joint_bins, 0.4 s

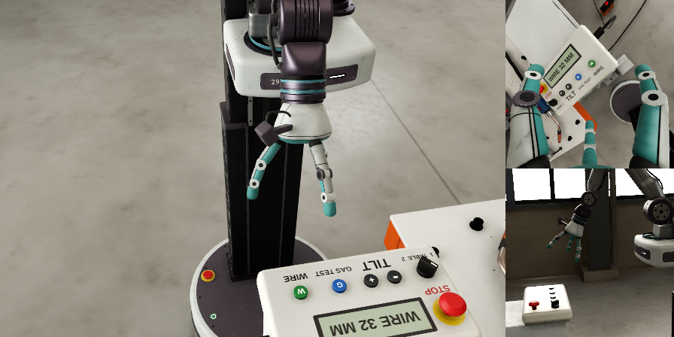R joints 8 25 133 -5 157, 430 -54 1130, 45 -7 -89, -87 -26 -42, 119, tips 0 -69 123, 59 34 123, -59 34 123. Torso joints 824. Camera 861 -202 1584, -73 13 -67, 18 98 0

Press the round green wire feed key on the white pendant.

done
